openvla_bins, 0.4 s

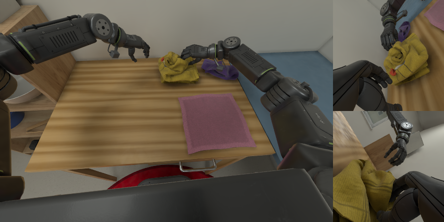R 96 -243 639, -52 16 84, -85 -22 -48, 26, tips 13 20 104, 17 59 105, 4 59 105, -11 59 102, -23 60 91. L -113 -236 569, 4 31 95, -88 45 -11, 40, tips 12 -13 104, 18 -65 106, 4 -66 105, -10 -66 102, -23 -68 92. Base. Head -6 57. Camera 1265, 0 -54 -84

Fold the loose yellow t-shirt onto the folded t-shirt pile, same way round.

140 126 127 130 132 128 83 128 128 128 128 128 128 128 128 128 128 128 128 128 128 128 128 128 128 128 128 128 127 128 128 128 128 128 128 128 128 128 128 128 128 128 128 128 128 128 128 128 128
